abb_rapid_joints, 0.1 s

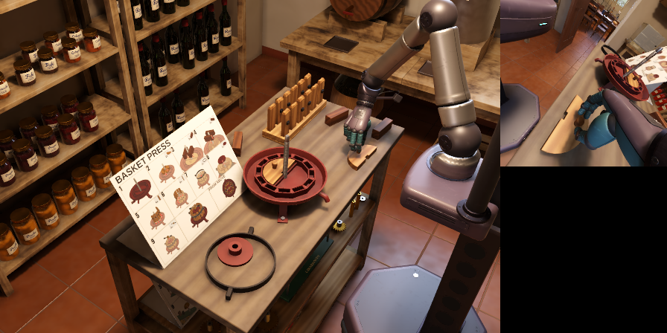R joints 27 33 4 113 33 61 -138, 374 -45 49, -9 0 -100, -6 100 0, 24, tips 16 29 123, 23 67 125, 6 67 124, -10 40 65, -21 39 59. Torso joints 696. Base. Camera -141 1279 1119, 46 -61 -65, -80 -60 0
MoveAbsJ [27.3,33.0,3.9,113.2,32.9,61.0,-138.5], vmax, fine, tool0;
g_MoveTo 23.6;
Set_thumb [15.5,28.5,123.2];
Set_index [23.5,67.0,124.8];
Set_middle [6.2,67.2,124.4];
Set_ring [-10.1,40.4,65.2];
Set_little [-21.2,39.4,58.7];
Set_torso [696.1];
Set_base [0.0,0.0,0.0];

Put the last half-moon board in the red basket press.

MoveAbsJ [27.6,34.9,4.2,113.5,33.4,59.0,-139.7], vmax, fine, tool0;
g_MoveTo 22.2;
Set_thumb [15.5,26.5,124.2];
Set_index [23.5,68.0,125.8];
Set_middle [6.2,68.2,125.4];
Set_ring [-10.1,40.4,66.2];
Set_little [-21.2,39.4,59.7];
Set_base [-0.1,0.1,0.0];
